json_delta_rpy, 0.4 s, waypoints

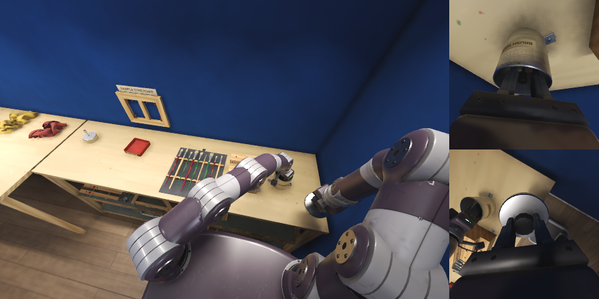R 361 -306 975, 24 -9 -97, -78 -62 -13, 38. L 563 -200 836, 30 -23 -93, 61 79 0, 31. Base. Head 12 50. Camera 18 14 1643, 63 14 -77, 21 -98 0

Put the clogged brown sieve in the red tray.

{"right": {"position": {"x": -0.3, "y": 0.0, "z": 0.3}, "rotation": {"roll": 0.1, "pitch": 0.0, "yaw": 0.0}, "grip": 0.00}, "left": {"position": {"x": -0.5, "y": -0.3, "z": 0.2}, "rotation": {"roll": -0.4, "pitch": 0.0, "yaw": 0.0}, "grip": 0.00}, "base": {"forward": 0.0, "left": -0.1, "turn_left": 0.0}}
